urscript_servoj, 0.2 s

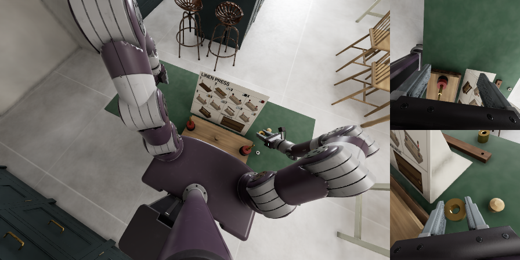R joints 32 44 54 77 94 47 6, 434 -229 70, 47 57 -67, 77 -64 0, 39. L joints 39 8 14 119 0 38 -128, 306 383 309, 0 0 -100, 100 1 0, 92. Torso joints 809. Base. Camera -7 25 858, 32 16 -93, 45 -89 0
servoj([0.5581, 0.7694, 0.9478, 1.3521, 1.6329, 0.8242, 0.1023]) # right
rq_move(150) # right
servoj([0.6730, 0.1452, 0.2419, 2.0797, 0.0009, 0.6691, -2.2308]) # left
rq_move(6) # left
set_torso([0.809])
set_base([0.000, 0.000, 0.0000])

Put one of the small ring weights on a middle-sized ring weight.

servoj([0.5751, 0.6207, 0.9467, 1.4787, 1.5808, 0.8332, 0.1294]) # right
rq_move(255) # right
servoj([0.6737, 0.1451, 0.2420, 2.0800, 0.0019, 0.6688, -2.2322]) # left
